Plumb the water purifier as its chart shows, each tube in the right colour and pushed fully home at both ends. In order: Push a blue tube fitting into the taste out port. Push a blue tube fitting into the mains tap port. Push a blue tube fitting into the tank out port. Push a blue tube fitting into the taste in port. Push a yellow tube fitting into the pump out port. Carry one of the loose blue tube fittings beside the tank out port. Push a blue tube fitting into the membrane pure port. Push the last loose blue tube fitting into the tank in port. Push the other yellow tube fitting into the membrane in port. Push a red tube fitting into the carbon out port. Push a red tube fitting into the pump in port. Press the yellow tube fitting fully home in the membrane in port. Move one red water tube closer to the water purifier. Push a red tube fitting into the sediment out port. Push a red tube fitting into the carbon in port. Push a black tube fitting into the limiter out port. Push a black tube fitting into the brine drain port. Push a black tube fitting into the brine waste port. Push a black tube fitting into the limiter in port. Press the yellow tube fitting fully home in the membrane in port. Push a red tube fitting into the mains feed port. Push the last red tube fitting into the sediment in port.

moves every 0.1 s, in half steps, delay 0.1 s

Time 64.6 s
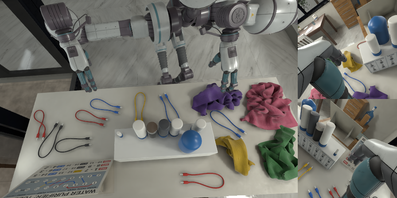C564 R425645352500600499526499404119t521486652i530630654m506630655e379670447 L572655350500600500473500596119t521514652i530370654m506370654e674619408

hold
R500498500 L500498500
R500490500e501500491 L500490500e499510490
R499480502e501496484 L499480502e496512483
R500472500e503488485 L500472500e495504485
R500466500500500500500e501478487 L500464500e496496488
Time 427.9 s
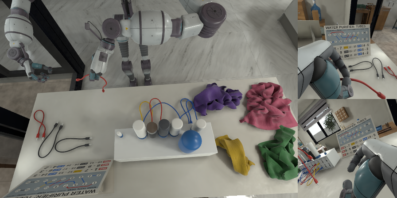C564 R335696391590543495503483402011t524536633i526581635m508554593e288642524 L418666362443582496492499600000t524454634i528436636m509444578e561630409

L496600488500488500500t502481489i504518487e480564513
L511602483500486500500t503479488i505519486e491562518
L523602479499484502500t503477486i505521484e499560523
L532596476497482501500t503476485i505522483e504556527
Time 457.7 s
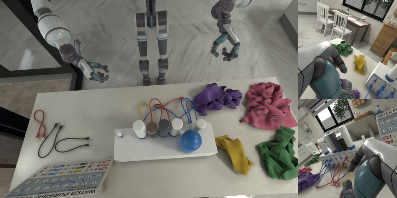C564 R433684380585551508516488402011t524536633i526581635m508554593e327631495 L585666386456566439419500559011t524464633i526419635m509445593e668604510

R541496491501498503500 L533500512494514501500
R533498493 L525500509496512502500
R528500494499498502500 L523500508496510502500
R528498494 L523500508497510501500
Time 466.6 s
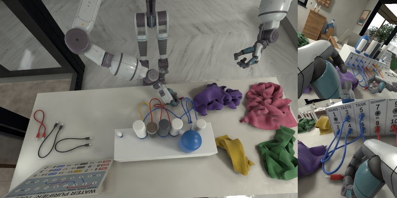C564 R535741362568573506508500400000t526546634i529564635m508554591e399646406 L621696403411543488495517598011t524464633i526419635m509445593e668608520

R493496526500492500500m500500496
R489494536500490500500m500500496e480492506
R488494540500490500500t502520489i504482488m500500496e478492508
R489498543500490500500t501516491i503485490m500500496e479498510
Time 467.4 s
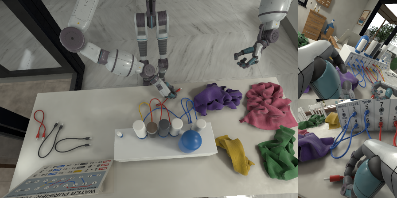C564 R531741378567573513519500402000t526546634i531564636m509554580e392646409 L621695403411543488495517598011t524464633i526419635m509445593e668607520

hold
Rm500501499
R500502500
hold
hold
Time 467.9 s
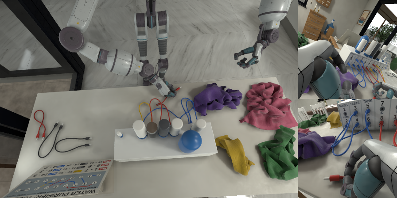C564 R531741379567573513520500402000t527546634i531564636m509556578e391646410 L621695403411543488495517598011t524464633i526419635m509445593e668607520

hold
R499502502
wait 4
Rt499507495i499495495m500500503
Rt498497499i497506498m500500507
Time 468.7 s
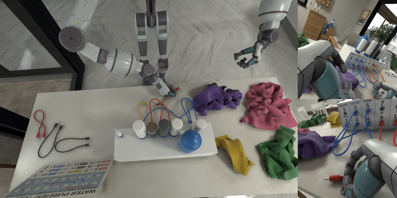C564 R530741379567573514520500402000t526546634i530564636m509556579e391646410 L621695403411543488495517598011t524464633i526419635m509445593e668607520

Rt498491499i497515500m499499513
Rt498489501i496516501m499498510
Rt499491500m499500510
Rt500497500i499504500m500501507
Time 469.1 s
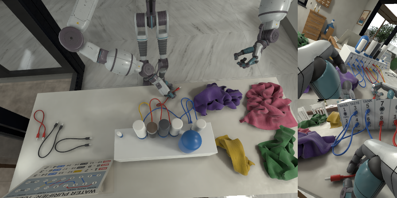C564 R530741379567573513519500402010t524536633i526581636m508553591e391646410 L621695403411543488495517598011t524464633i526419635m509445593e668607520

Rt500499500m500502506
hold
Rm500502503
R499502497m500502502
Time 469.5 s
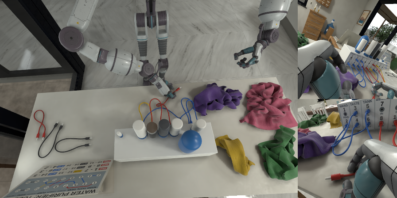C564 R530741379567573513519500402012t524535633i526581635m508554595e391646410 L621695403411543488495517598011t524464633i526419635m509445593e668607520

R499490497t500501500
R498478496t500501500m500501501
R489464495m500500499
R482458495m500500498e480460494
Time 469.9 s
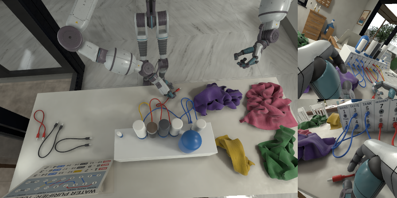C564 R530738379567573513519500402012t524536633i526581635m508555596e390644410 L621696402411543488495517598011t524464633i526419635m509445593e668607520

R478464498m500499497e479462496
R481472497
R489486498
R497494498
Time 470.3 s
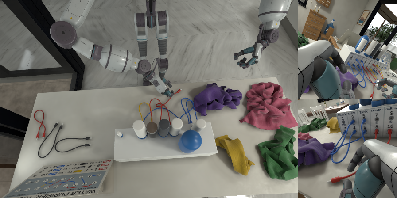C564 R526731378567573513519500402012t524536633i526581635m508555593e386637409 L621695403411543488495517598011t524464633i526419635m509445593e668607520

hold
hold
hold
R503500495500494500500
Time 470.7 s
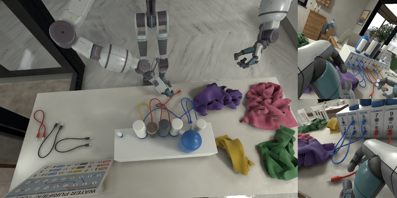C564 R526731378567573513520500402011t524536633i526581635m508554593e385637409 L621695403411543488495517598011t524464633i526419635m509445593e668608520

R506500490500486500500
R508500484501480498500
R510500480501474498500
R512500477501470498500
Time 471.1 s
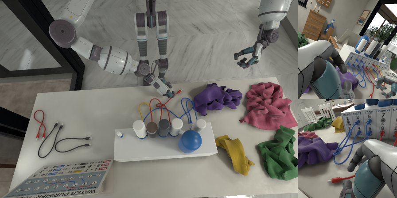C564 R527731376566573521530500405011t524536633i526581635m508554593e387635408 L621695403411543488495517598011t524464633i526419635m509445593e668607520

R515498476501468498500
R512498477501468498500
R510500480501472498500
R508500484501478498500
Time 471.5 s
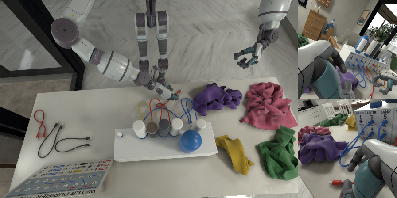C564 R530731371559572537553500415011t524536633i526581635m508554593e394630402 L621696403411543488495517598011t524464633i526419635m509445593e668607520

R506498490501484498500
R503498495
hold
R500500500500500500500
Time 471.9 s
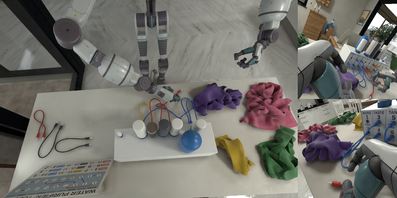C564 R530730370557571542559500420011t524536633i526581635m508554593e396629401 L621695403411543488495517598011t524464633i526419635m509445593e668607520

hold
R502502501
R513510509
R526520519500502500500
R535528527
R535530527500502500500
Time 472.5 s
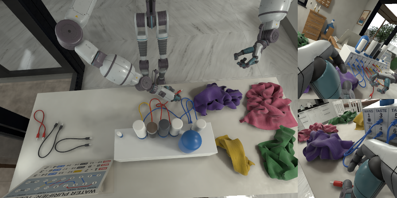C564 R533732372557571542559500419011t524536633i526581635m508554593e398631401 L621695403411543488495517598011t524464633i526419635m509445593e668607520

R526532519
R516532512
R507524504
R502516501
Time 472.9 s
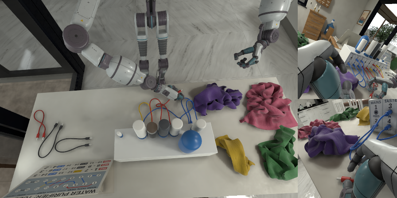C564 R539740377557571542559500419011t524536633i526581635m508554593e403639402 L621696403411543488495517598011t524464633i526419635m509445593e668608520

R500512500
R499514502
R500512500
hold
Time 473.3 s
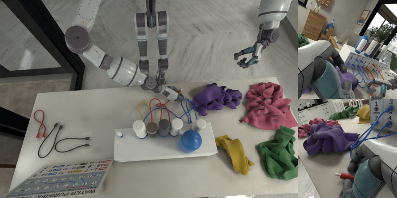C564 R539741376557571541558500419011t525536633i526581635m508554593e403640402 L621695403411543488495517598011t524464633i526419635m509445593e668607520

hold
Rt498499501
Rt498500501i499499501
Rt498504501i500496501
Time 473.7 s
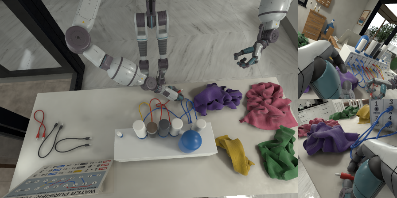C564 R539742376557571541558500419011t526536633i526581635m508554593e403640402 L621696403411543488495517598011t524464633i526419635m509445593e668607520

Ri500495500
Ri500495500
Ri500495500
Rt498502500i500495500
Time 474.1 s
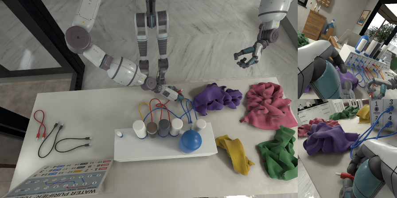C564 R539742376557571541558500419006t526539633i526576635m508554593e403640402 L621695403411543488495517598011t524464633i526419635m509445593e668607520

Rt498503500i501495500
Rt498503500i501495500
Rt498499500i500500501
Rt499508496i501493496m500500498
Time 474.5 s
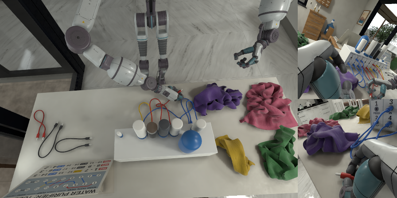C564 R539742376557571541558500419003t526540633i527571636m508554593e403640402 L621695403411543488495517598011t524464633i526419635m509445593e668607520

Rt500517492i503485491m500499496
R500508500t501523489i504480488
Rm500500496
Rm501500496
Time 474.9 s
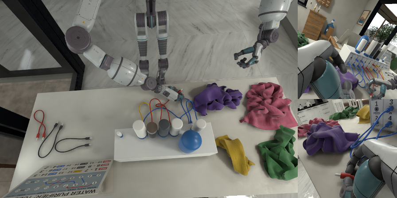C564 R539742376557571541558500419000t526542632i529570634m508554590e403640402 L621695403411543488495517598011t524464633i526419635m509445593e668607520

Ri503481488m501500496
Rt501522489m500500496
Rm500500496
hold
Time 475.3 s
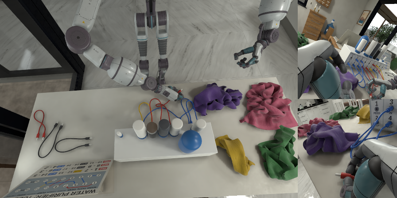C564 R539742376557571541558500419000t526542632i528570635m509555584e403640402 L621695403411543488495517598011t524464633i526419635m509445593e668607520

R500506500i503480488m500500496
hold
Rm500500496
hold
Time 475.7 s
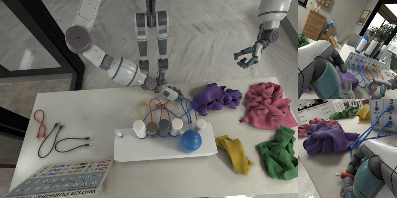C564 R539742376557571541558500419000t526542632i528570635m509555581e403640402 L621695403411543488495517598011t524464633i526419635m509445593e668608520

hold
R502490501
R504470505
R507442504501502498500t502520490i503481489m500501499
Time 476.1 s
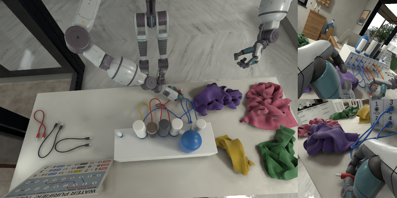C564 R539739377557571541558500419000t524542633i528570635m509555579e403638401 L621695402411543488495517598011t524464633i526419635m509445593e668608520

R507424504500504500500t502516492i503485491
R504412500499512502500t502512495i502488494m500501498e493418481
R504412498499522502500t502513494m500501499e492416483
R501430491499530502500t502516493i503486492e488442492
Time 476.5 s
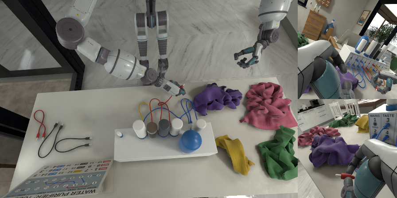C564 R541721376561571535550500413001t524542633i528570635m509556577e400622398 L621695403411543488495517598011t524464633i526419635m509445593e668607520

R496458488500534504500t503518491i502484490m500500501e484482502
R492478483500536504500t503520490i502482489e486506507
R489492484500538504500t504522488i502480487e492516505
R490496482500538504500e501522503
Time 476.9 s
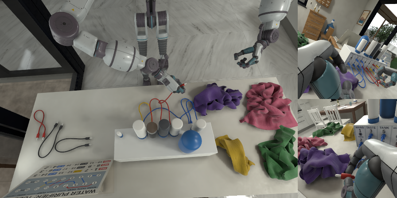C564 R539714372566573518525500403000t524542633i528570635m509556578e398621399 L621695403411543488495517598011t524464633i526419635m509445593e668607520

R492500483500538504500e505528503
R493498481498538503500e502546511
R495500482498540503500e507554512
R492502483500540504500
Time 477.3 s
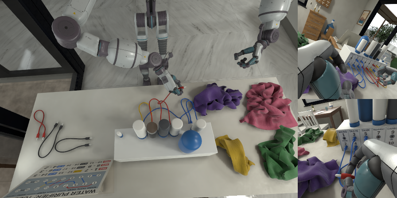C564 R538714368566575499497501400000t524542633i528570635m509556578e398629400 L621696403411543488495517598011t524464633i526419635m509445593e668608520

R493498481500538504500
R493500481500538504500e534526496
R495500482500540504500e538530496
R495500482501540506500e534552506
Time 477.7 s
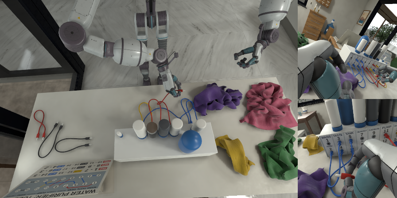C564 R535713363561577481469500405000t524542633i528570635m509556578e404635400 L621695403411543488495517598011t524464633i526419635m509445593e668607520

R495500482501540506500e535560508
R493502481502540504500e543548504
R494498480500538504500e545550508
R496500481501538506500e545560515
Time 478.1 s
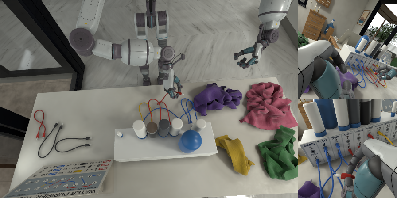C564 R533713358552578466444500417000t524543633i528570635m509556578e411645402 L621695402411543488495517598011t524464633i526419635m509445593e668607520

R495504482502540504500e550552511
R494500480502540504500e554534501
R493500481502540504500e556524498
R492502483502540504500e557524501
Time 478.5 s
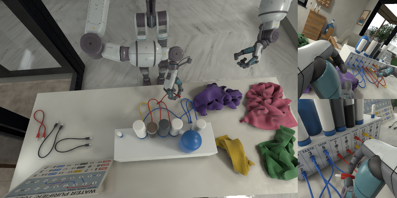C564 R531713354538581455423501436000t524542633i528570635m509556578e421654403 L621696403411543488495517598011t524464633i526419635m509445593e668608520

R493498481502540504500e556520502
R490500482502540504500e556520502
R488504485503540502500e553520503
R486502484503540502500
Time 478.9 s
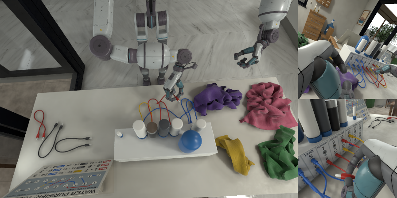C564 R528713350525582448409501458000t524542633i528570635m509556578e429657403 L621696403411543488495517598011t524464633i526419635m509445593e668607520

R484500480503538502500
R470502473505538503500e534494496
R456502462503536502500t505522487i503480488e517460478
R437498443502526501500e489454476
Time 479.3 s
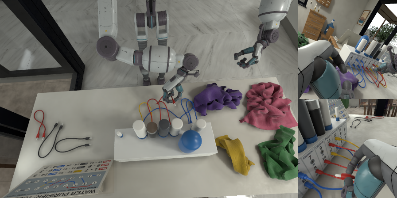C564 R522713345509584446401500485000t524542633i528570635m509556578e437659404 L621695403411543488495517598011t524464633i526419635m509445593e668607520

R425506435502514501500e464474489
R427514436502506501500e457488496
R443520444e468492498
R467532460
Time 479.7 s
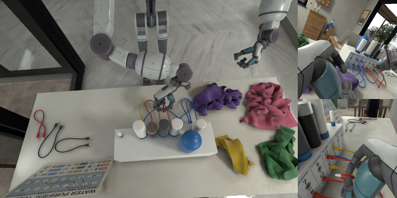C564 R506715330503584446400500495000t525543633i528570635m509556578e430652400 L621695403411543488495517598011t524464633i526419635m509445593e668608520

R489534476
R501522491
hold
R502500501t505521489i503482489
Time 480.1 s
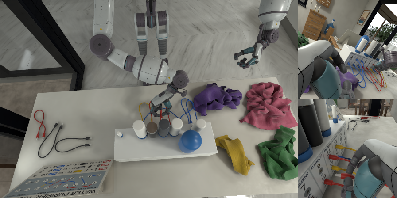C564 R505720327503584446400500494000t525543633i528570635m509556578e431653401 L621696403411543488495517598011t524464633i526419635m509445593e668608520

Rt504517491i502485492m500500499
Rt503513494i501489495m500501498
Rt502510495i501492496m500500499
Rt502510495m500500501
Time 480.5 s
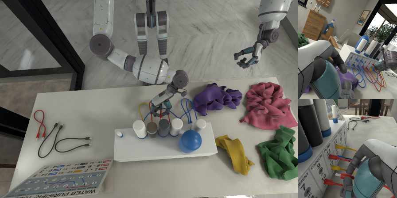C564 R505720327503584446400500494001t526542633i527570636m509557577e431653401 L621695403411543488495517598011t524464633i526419635m509445593e668608520

R503498499i502491495
hold
hold
hold
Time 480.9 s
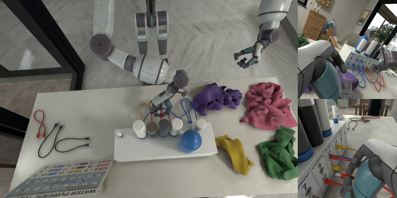C564 R505720327503584446400500494001t526542633i527571636m509557578e431653401 L621695403411543488495517598011t524464633i526419635m509445593e668608520

R499500483503502499500
R501500465506504499500
R501500458504504500500e527486491
R502500461504504500500t501512495i502488493m500499501
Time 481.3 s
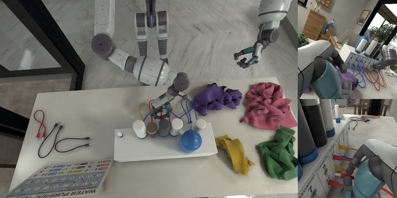C564 R505720321502585448400500496001t527542633i527571636m509557578e435652400 L621695403411543488495517598011t524464633i526419635m509445593e668608520

R502498471t501514494i502486492
R501500484500500500500t501516492i503484490
R499500487i503485491
R500498488t501512495i502488494m500501498
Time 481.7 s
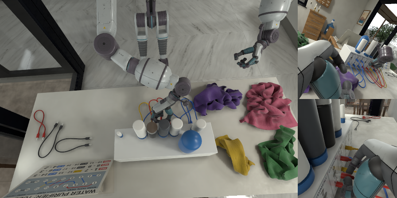C564 R505720316501586449400500497000t526543633i529570636m509556579e438651399 L621696403411543488495517598011t524464633i526419635m509445593e668607520

R501498491t501509496i501490495m500501499
Rt501511495i502489494
hold
Rt501513494i502487492
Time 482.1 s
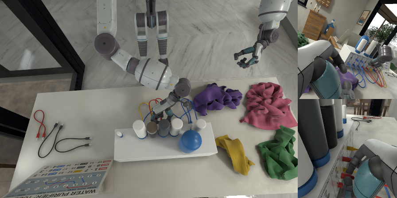C564 R505720316502586449400500497001t526543633i527571636m509557578e438651399 L621695403411543488495517598011t524464633i526419635m509445593e668607520

Rt501511496i502489494
Rt502514494i503486492
R500502493497502501500t502516492i503484490m500499501
R500502486493504500500t503518491i504482489
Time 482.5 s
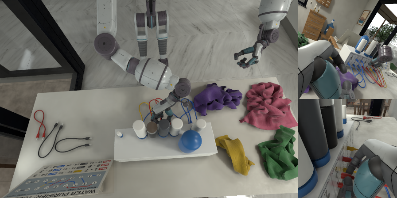C564 R505720315501586448400500497000t526543633i528571636m509556578e438651399 L621695403411543488495517598011t524464633i526419635m509445593e668607520

R501500479496506500500t503520490i502480487
R503496481498510499500t503521489i501479486
R501498479500512500500
R500500478500512500500
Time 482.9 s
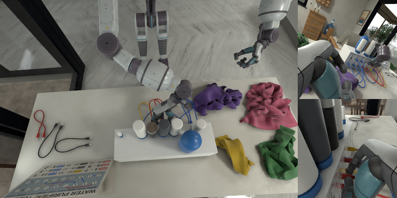C564 R506719313499584446400501503000t523543633i527571636m509556579e441651399 L621695403411543488495517598011t524464633i526419635m509445593e668607520

R498500477500508500500
R495502478500506500500
R495504482t505520489
R494506484
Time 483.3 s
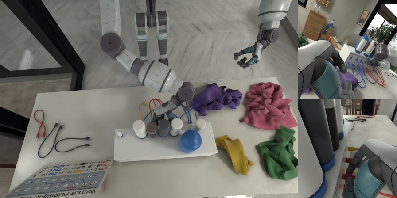C564 R506719312496584446400501508000t522543632i527571636m509556579e446651399 L621695403411543488495517598011t524464633i526419635m509445593e668608520

R494504484
R496502483
hold
hold
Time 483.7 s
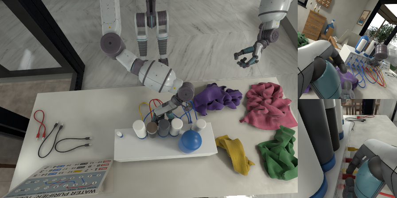C564 R506719311496584446400501508000t521543632i527571636m509556579e446651400 L621695403411543488495517598011t524464633i526419635m509445593e668607520

R497502493t504516492i503484490e500492496
R498502499t501506498i501494497
R500500500t499500500i499500500
R500498500501498498500t499499500i497501500
R496490507498494499500i499501500
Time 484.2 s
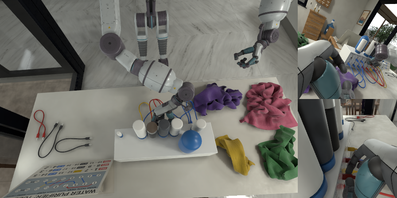C564 R506719311496584446400501509000t520543633i528571636m509556579e445651399 L621695402411543488495517598011t524464633i526419635m509445593e668608520

R493478515496488502500t501499500i499501500
R491464532493480503500t501497499i499503499
R488458552493472500500t502493500i499508500m500499504e412484500
R481460564494468498500i499508500m500500507e395480504
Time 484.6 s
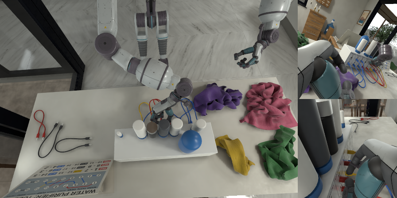C564 R505715315500582443400500500003t521541632i527573636m509556579e437650399 L621696403411543488495517598011t524464633i526419635m509445593e668608520

R474462566497464498500t502497501m500500507e392476509
R467472569498462499500m500500508e389478514
R462476566500464500500m500500507e390474520
R457484563503464499500t501500500m500499505e391474525
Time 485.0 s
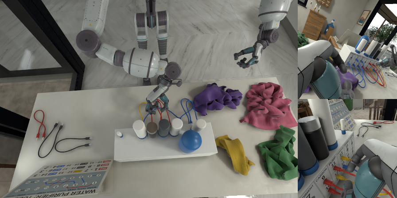C564 R501707329516580442403500474012t523535633i526581636m509555587e414645400 L621695403411543488495517598011t524464633i526419635m509445593e668607520

R454486561504462500500m500500503e392468531
R453490562504462500500e394468536
R453488562504462500500e398466541
R453488562503462502500e399464547
